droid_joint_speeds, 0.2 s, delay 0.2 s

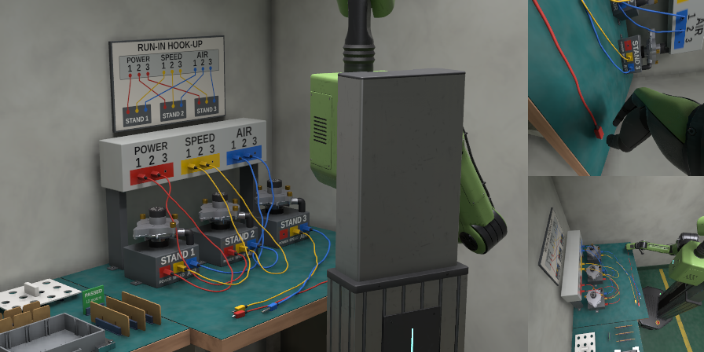R joints -11 29 108 -47 -22, 476 -371 49, 30 -62 -72, 90 43 0, 9, tips 15 29 124, 15 64 126, 7 43 74, -10 40 66. Torso joints 714. Base. Camera -1448 896 733, 89 -40 -21, -41 -91 -1

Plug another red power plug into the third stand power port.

[0.08, -0.08, -0.24, 0.07, 0.03, 0.91, 0.000, 0.000, 0.000, 0.000, 0.000, 0.000, 0.000, 0.000, 0.000, 0.000, 0.000, 0.000, 0.000, 0.000, 0.000, 0.00]
